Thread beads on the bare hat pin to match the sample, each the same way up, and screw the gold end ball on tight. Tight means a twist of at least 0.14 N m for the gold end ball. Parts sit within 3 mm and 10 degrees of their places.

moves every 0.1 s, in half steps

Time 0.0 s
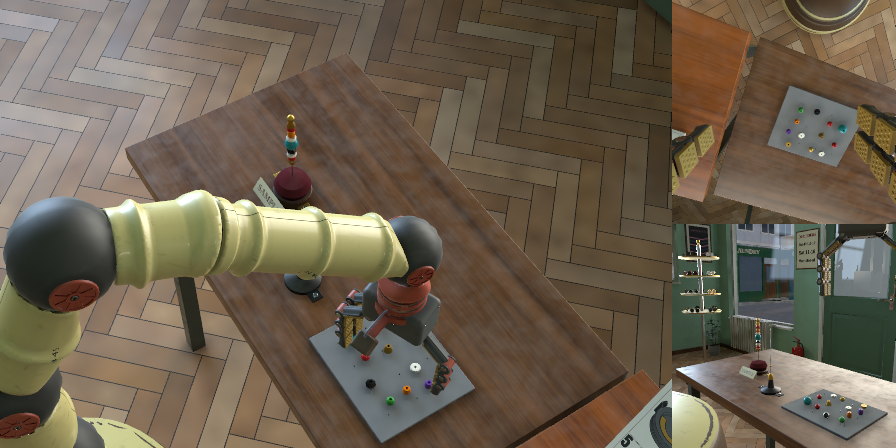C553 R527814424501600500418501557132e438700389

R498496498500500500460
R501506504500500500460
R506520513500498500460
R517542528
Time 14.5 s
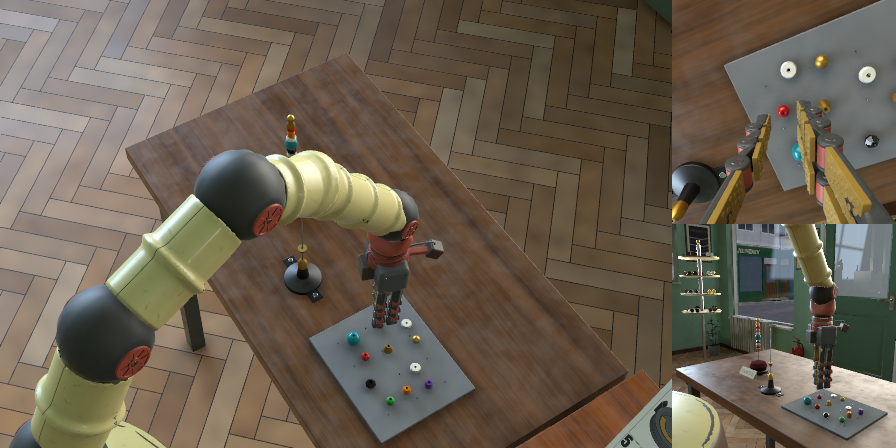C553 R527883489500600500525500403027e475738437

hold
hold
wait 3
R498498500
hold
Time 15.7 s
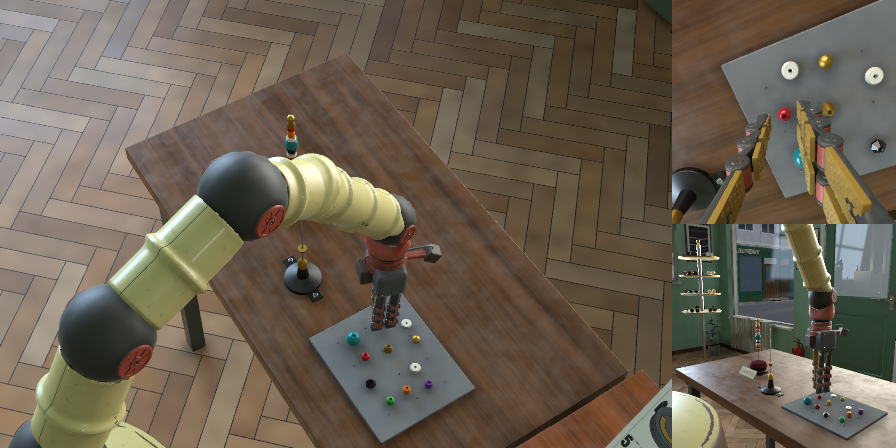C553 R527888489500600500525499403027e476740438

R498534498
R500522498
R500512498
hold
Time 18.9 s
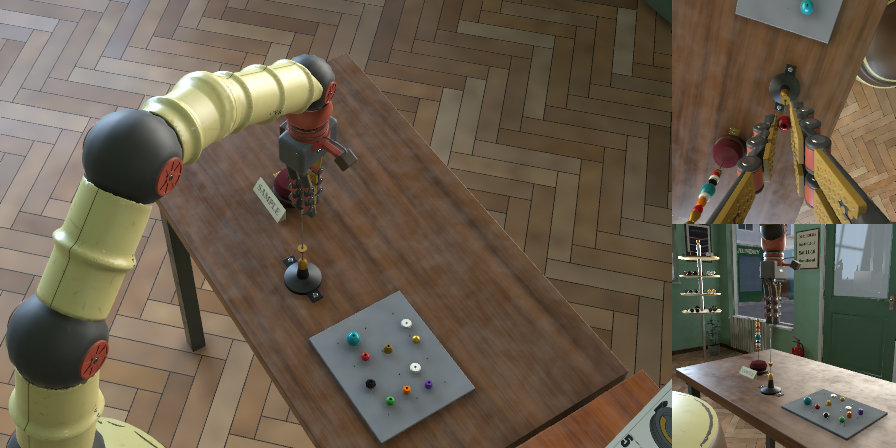C553 R493835514501600500435500424013e447717432

R475494519500534502500
R491498506500522502500
hold
R499496496502502500500
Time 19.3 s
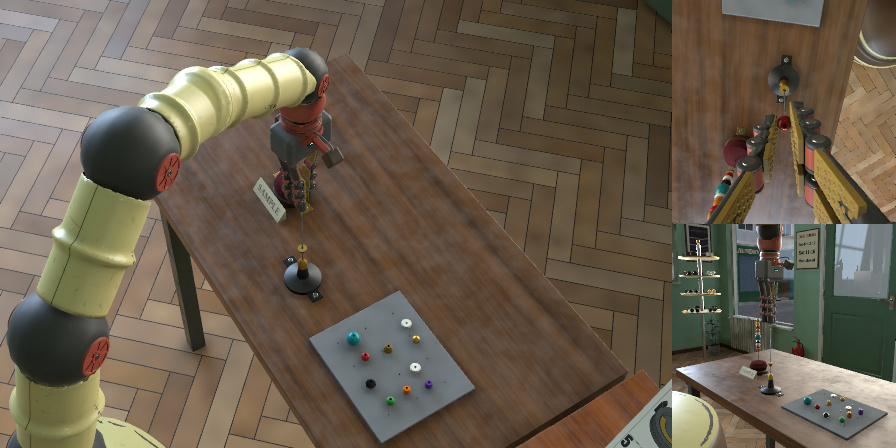C553 R491835516500600500426500433013e446717434

hold
hold
hold
hold
R503498495
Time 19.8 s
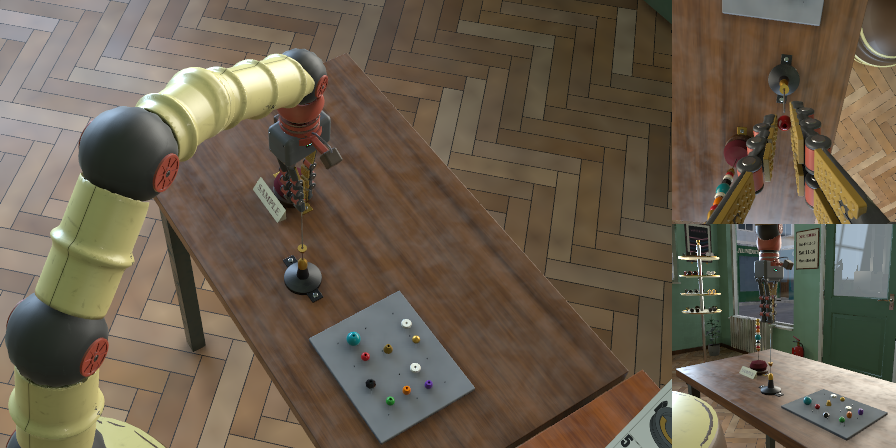C553 R490835516500600500426500433013e446717433

hold
hold
hold
R501506496
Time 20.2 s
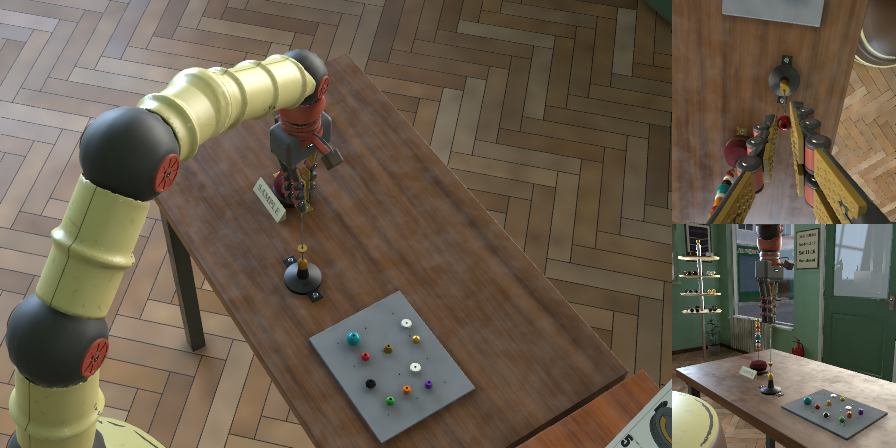C553 R491836516500600500426500433013e446717433

R501516496
R501520496
R502514498
R502510498
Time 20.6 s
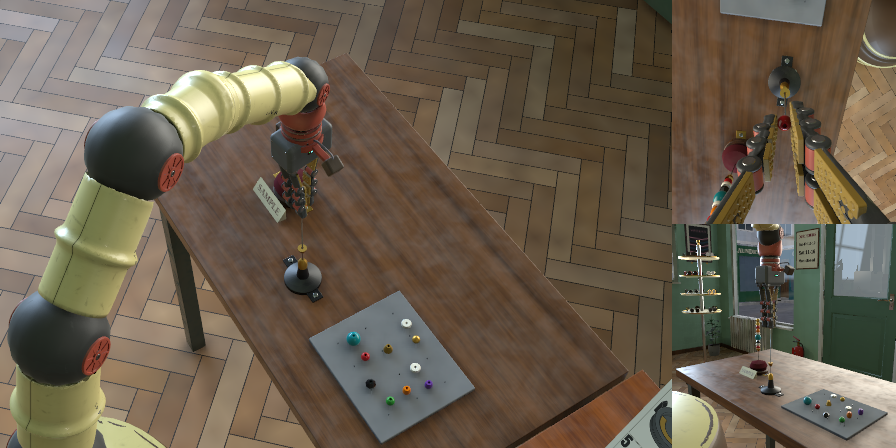C553 R491840516500600500426500433013e447718435

R501510496
R499518496
R502532498
R502548498
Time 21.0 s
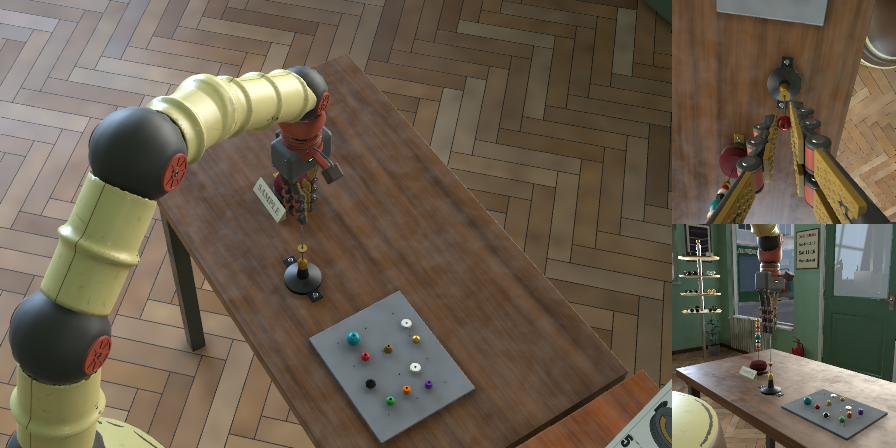C553 R491845516500600500426500433013e448720436

R502562498
R502574498
R502580498
R502570498
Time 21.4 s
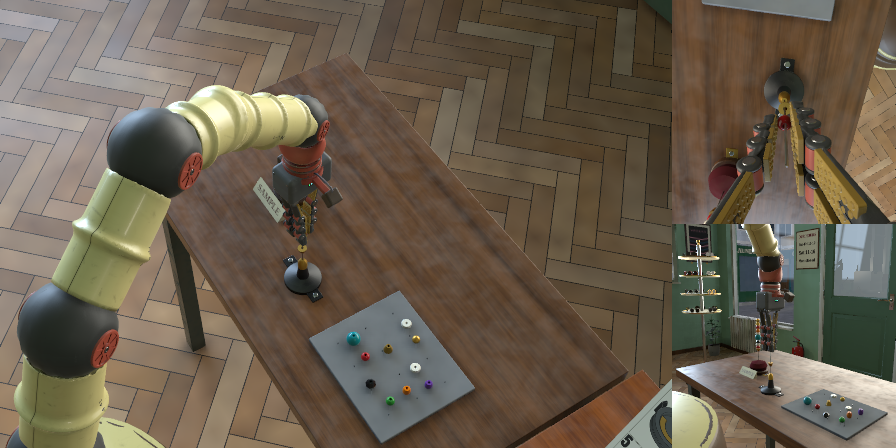C553 R491862516500600500426500433013e451726442

R502554498
R502534498
R502518498500500500516
R502506498
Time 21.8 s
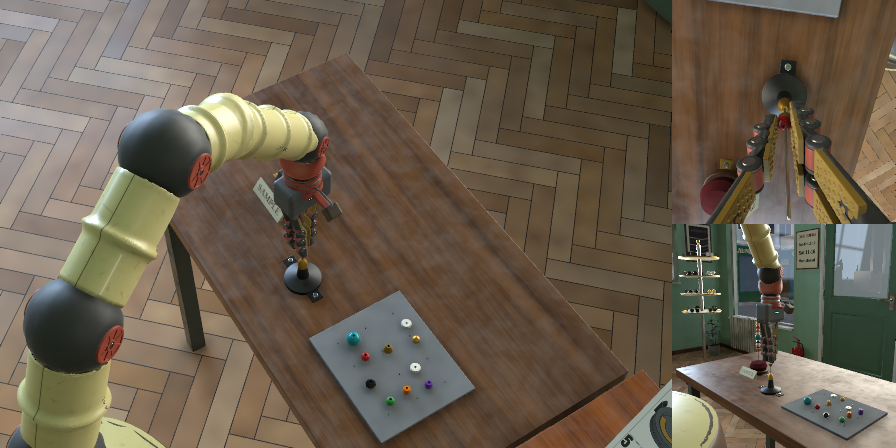C553 R491869516500600500426500433013e453730445

hold
hold
hold
hold
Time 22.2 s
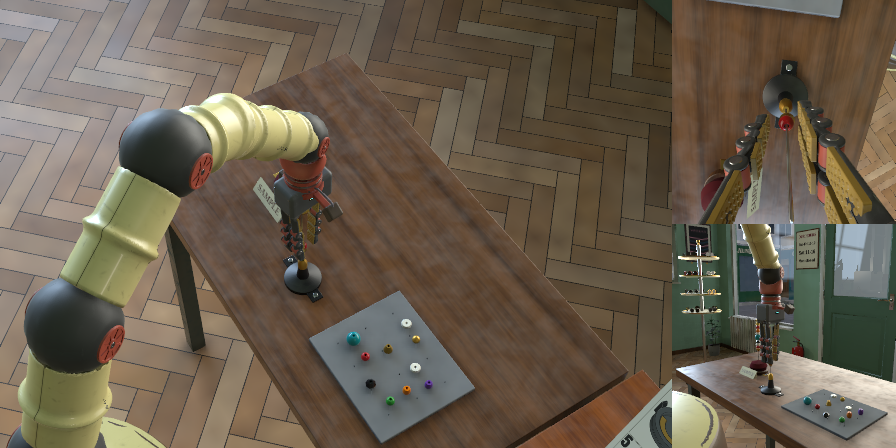C553 R491869516500600500426500433029e453730445

hold
hold
hold
R512488486
R525478471
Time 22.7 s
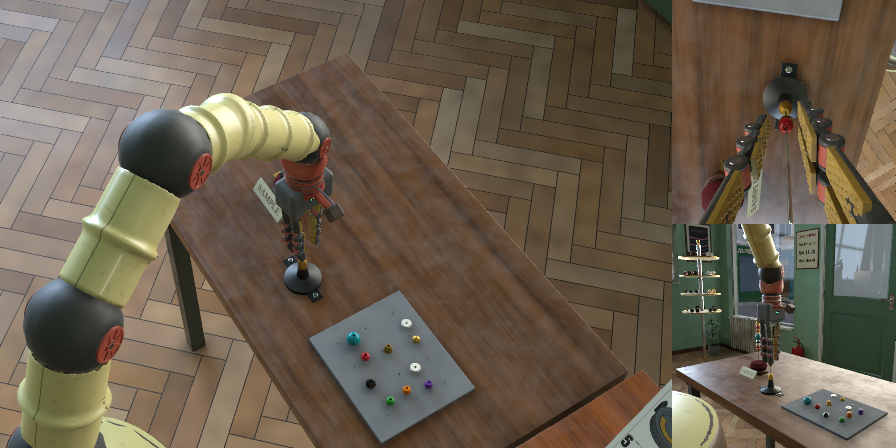C553 R493868514500600500426500433029e453730445

R548468451500508500500
R567466440500516500500
R584474437500518500500
R595488439500518500500
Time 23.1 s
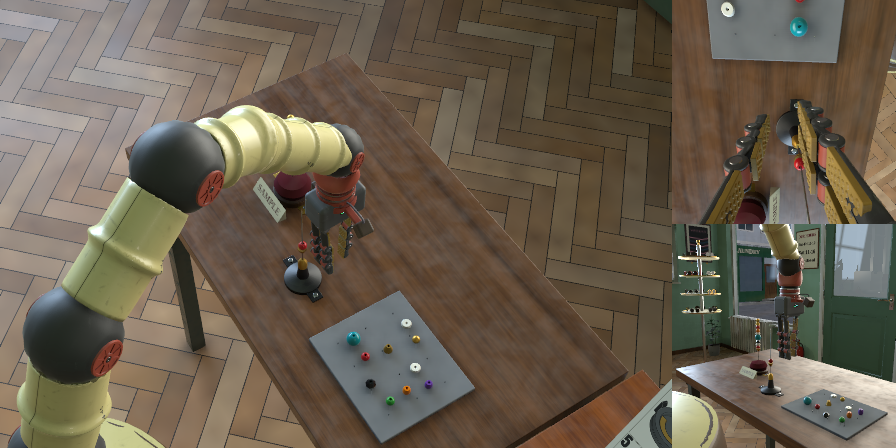C553 R507863503500600500419500441029e458726437

R600508444500518500500
R600526454500518500500
R595546461500518498500
R588562469500518498500
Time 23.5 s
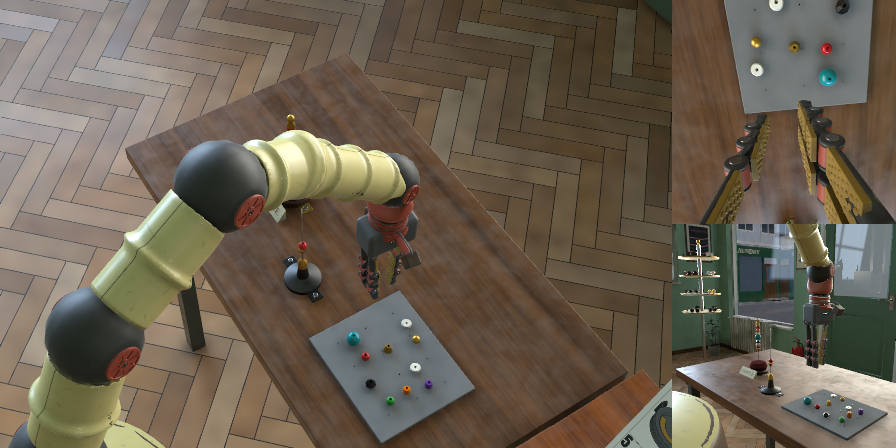C553 R528870494499600500412500452029e470732435

R573568475500518498500
R555566480500518498500
R534552486500518498500
R517534491500516498500
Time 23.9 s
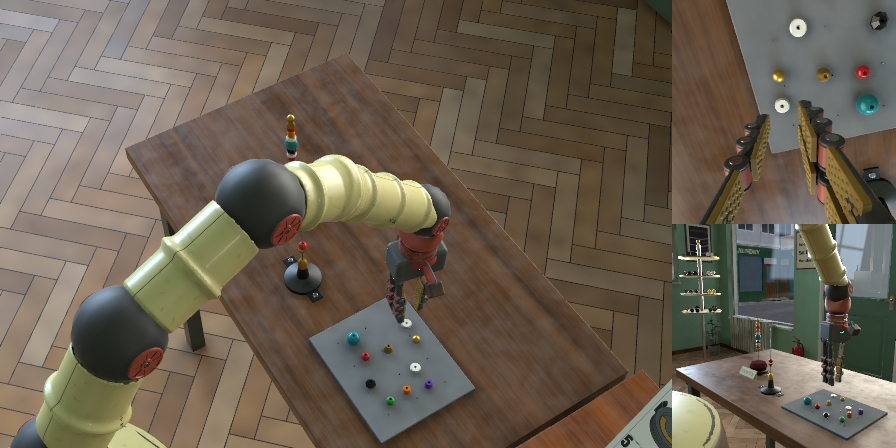C553 R539883491499600500407499464029e480742437

R505514495500510498500
hold
hold
hold
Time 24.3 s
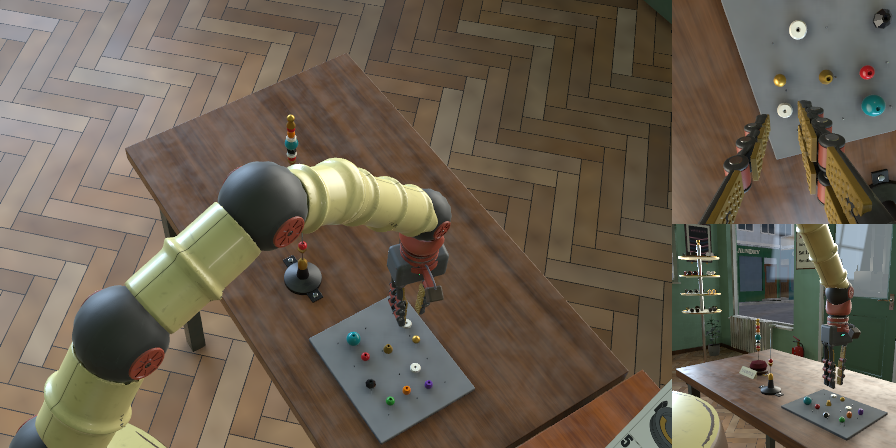C553 R539884490500600500406500467029e481744437

hold
hold
R496498501
R494496501
hold
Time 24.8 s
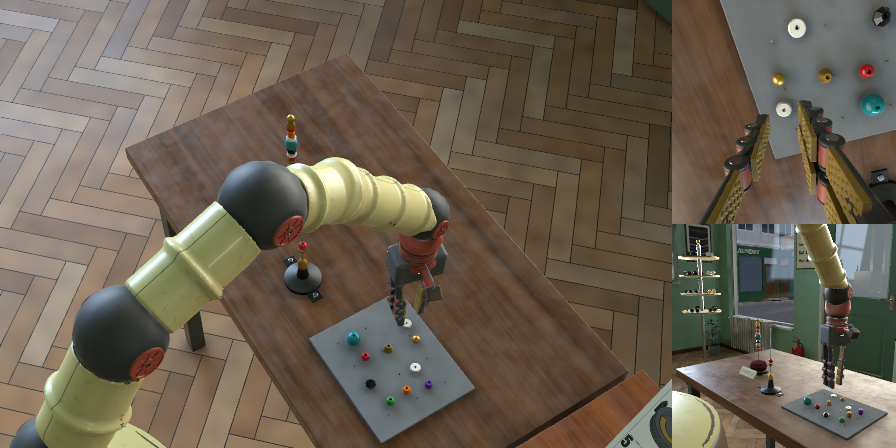C553 R539884491500600500406500467029e481744437

hold
hold
R500516498
R499534496
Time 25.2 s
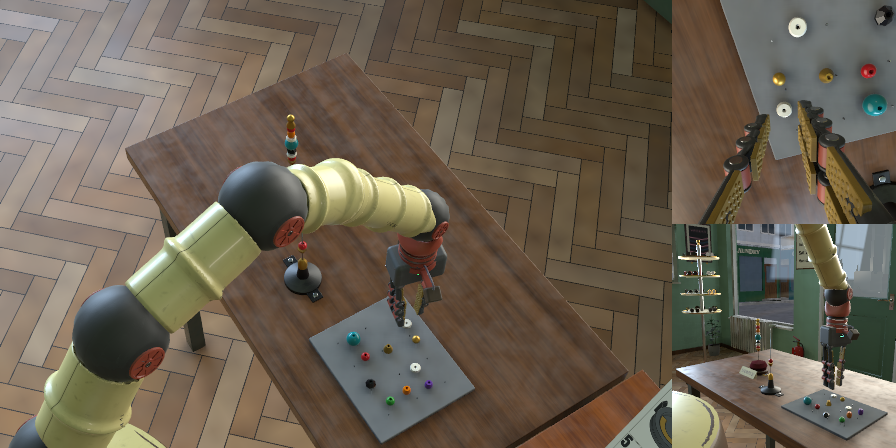C553 R539886490500600500406500467029e481744438

R499542496
R500532498
R498522498
R498512498
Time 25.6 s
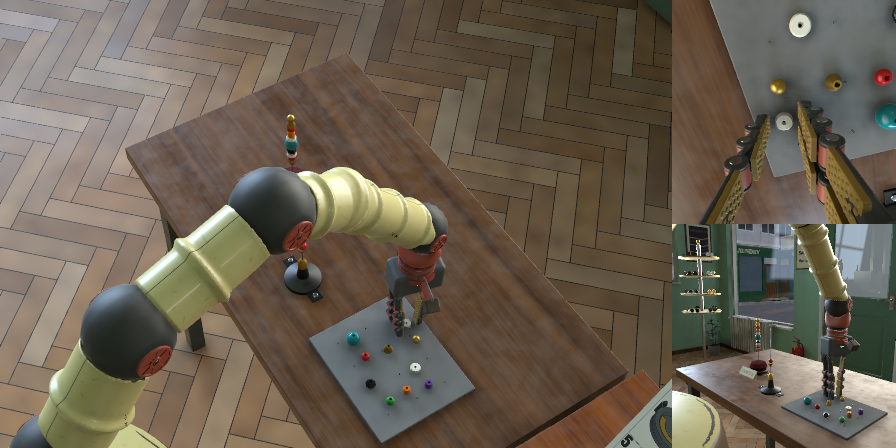C553 R539893490500600500406499467029e484749439

R498504498
hold
hold
R498498498500500500471
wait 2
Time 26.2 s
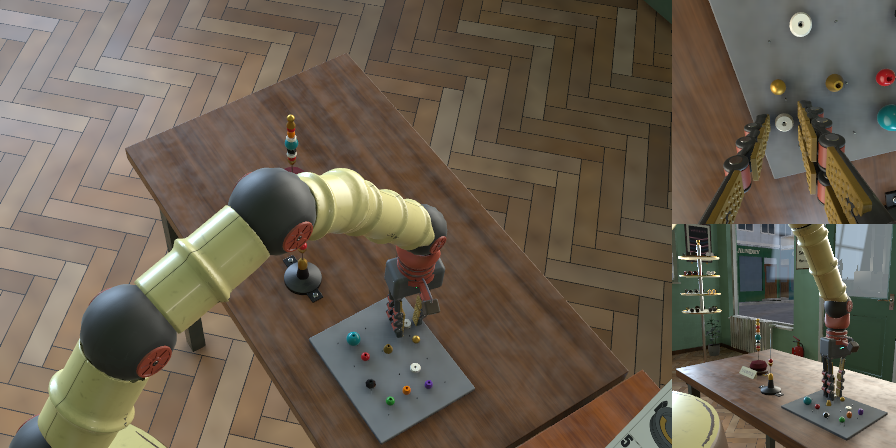C553 R539894490500600500406500467029e484750440

hold
hold
hold
hold
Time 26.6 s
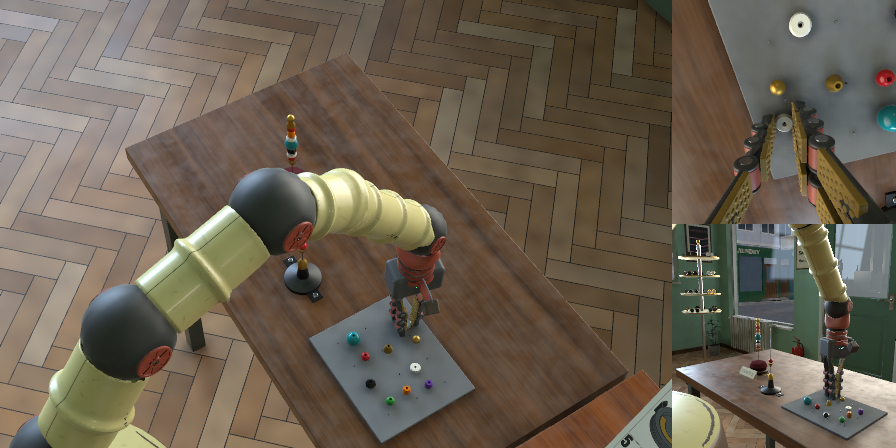C553 R539894490500600500406500467017e484750440

hold
hold
hold
R498478500
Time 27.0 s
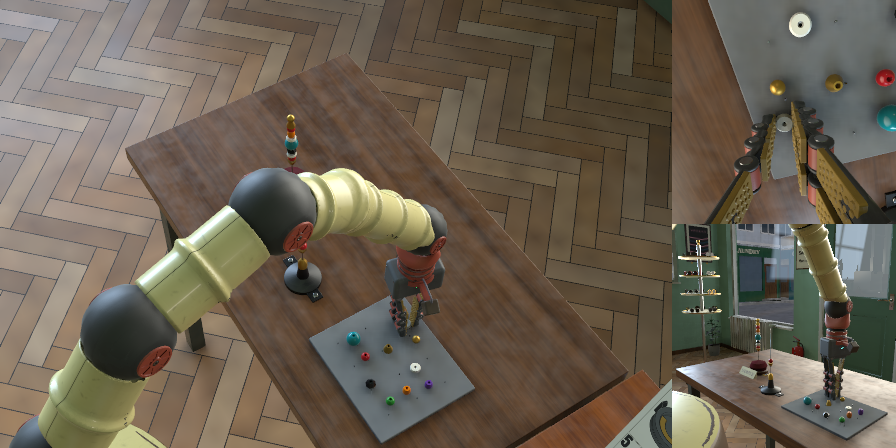C553 R539894490500600500406500467016e484750440

R494456501
R489426506500494498500
R479410508500488500500
R468398516500486500500
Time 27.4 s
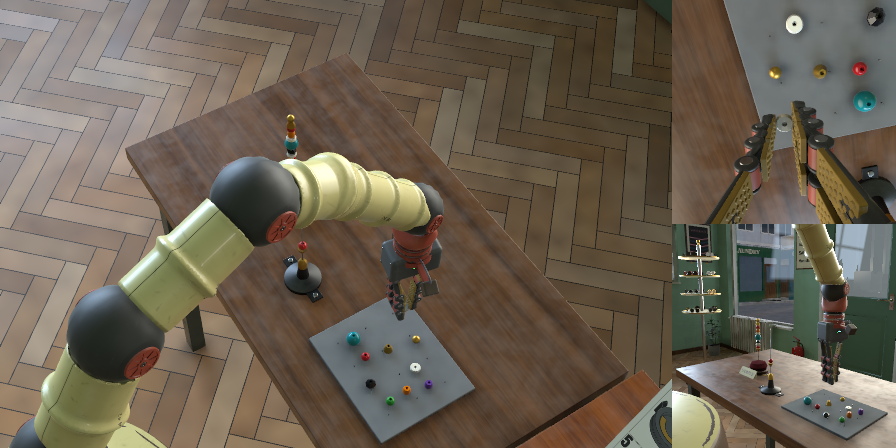C553 R536879492501600500408501462016e479741437

R457396522500488500500
R448398527498488500500
R442402530498486502500
R437410533498486502500
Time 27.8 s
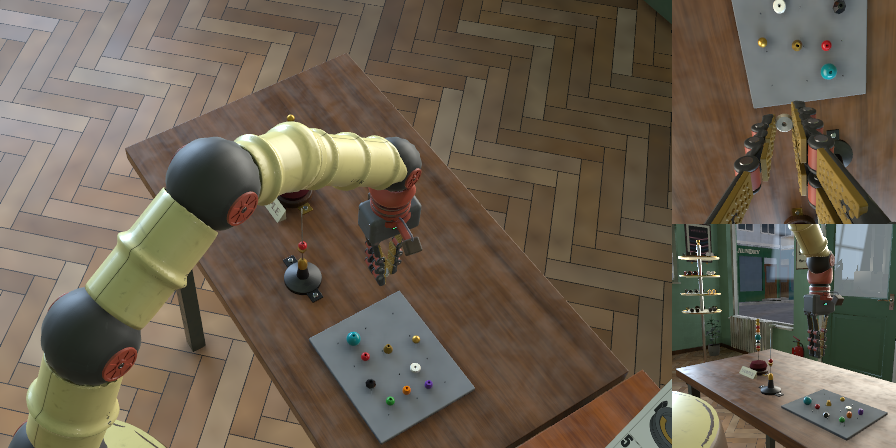C553 R526858497501600500412501453016e468729434

R431414536500486502500
R426422539500486502500
R420428542500486502500
R414438543500486502500
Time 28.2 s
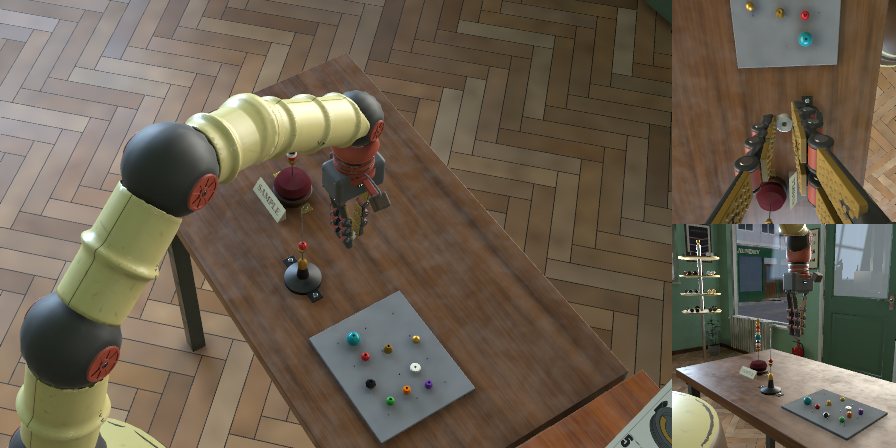C553 R510843506501600500417501445016e456721432

R413446546500486502500
R416462543500486502500
R428476539500486502500
R448488525500488502500
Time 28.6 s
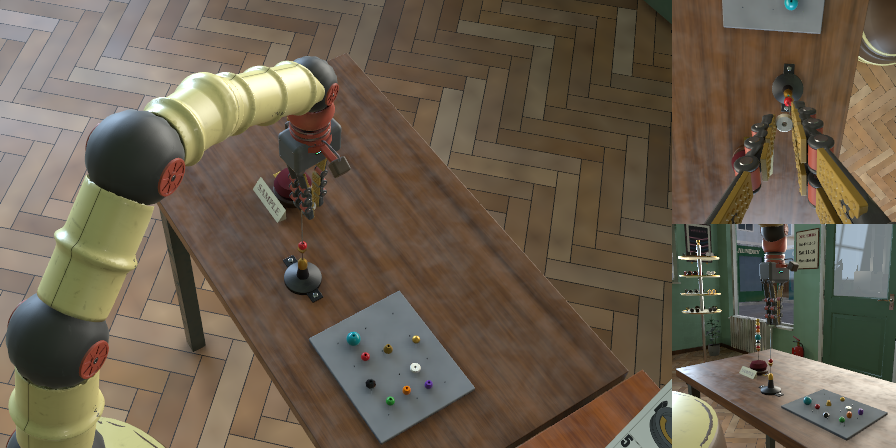C553 R493836515501600500423500436016e448717433

R468492516500488502500
R487496504
hold
hold
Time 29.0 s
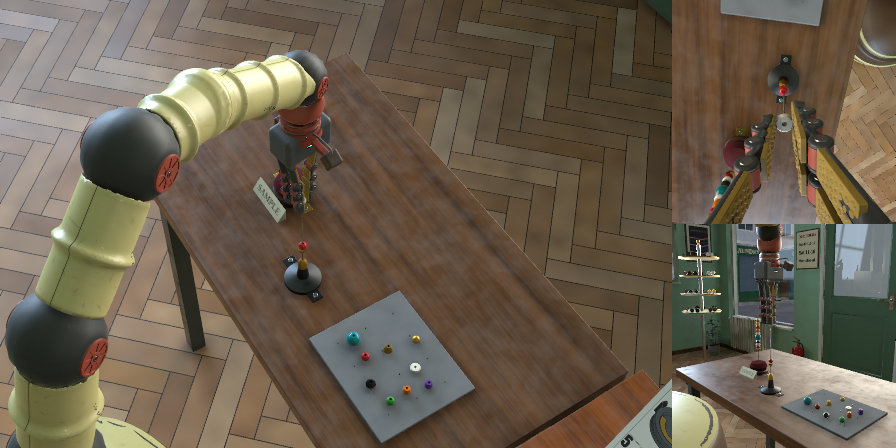C553 R490836516500600500425500433016e446717434

hold
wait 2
R503496495
hold
hold
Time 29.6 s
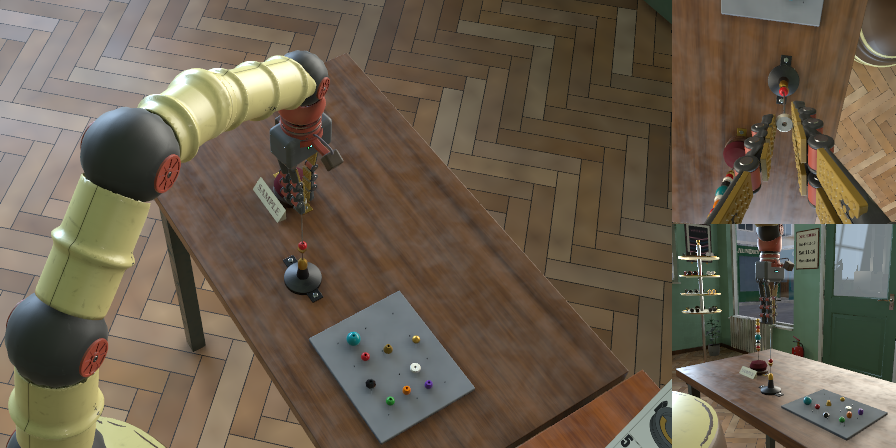C553 R491836516500600500425500433016e446717434

hold
R499508496
R499518496
R499520496
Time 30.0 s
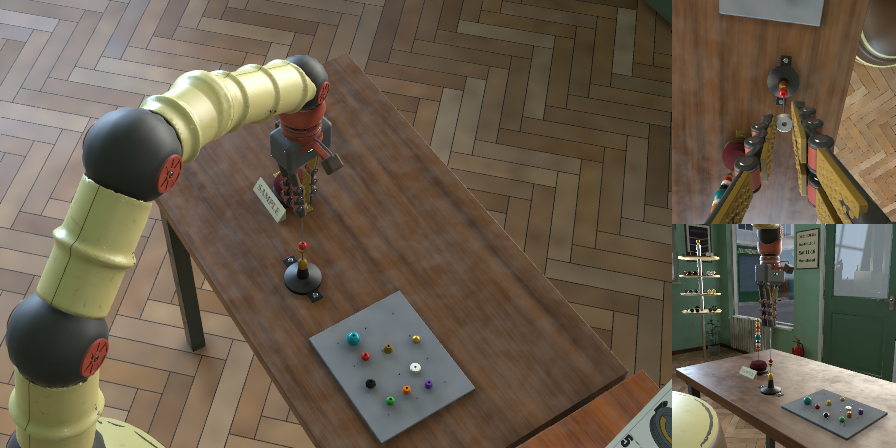C553 R491839516500600500425500433016e446718434

R502514498
R501510496
R499510496
R499516496
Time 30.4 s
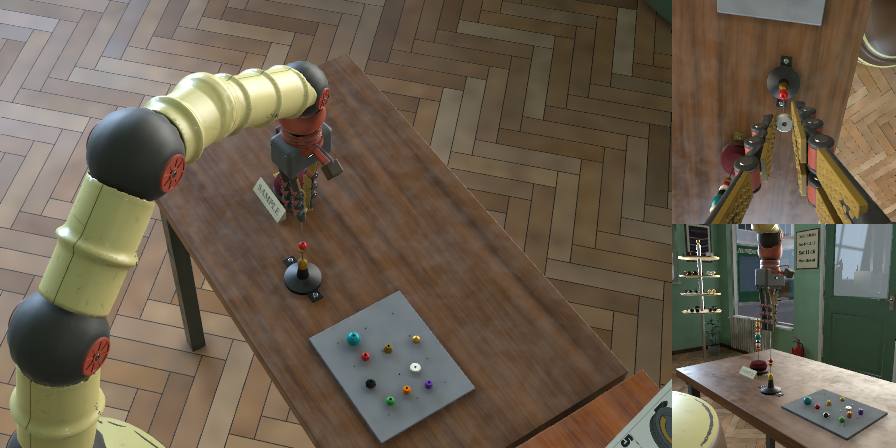C553 R491842516500600500425500433016e447719435

R500526498
R502542498
R502556498
R500566498
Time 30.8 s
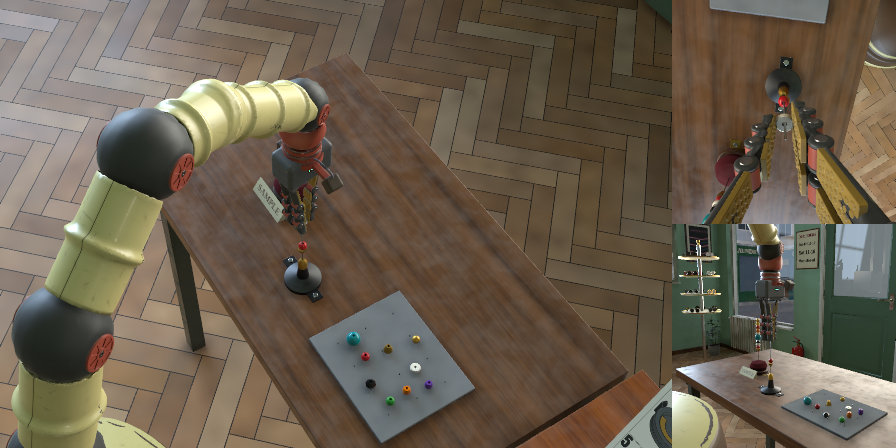C553 R491852516500600500425500433016e449722439

R500568498
R502560498
R502548498
R500530498
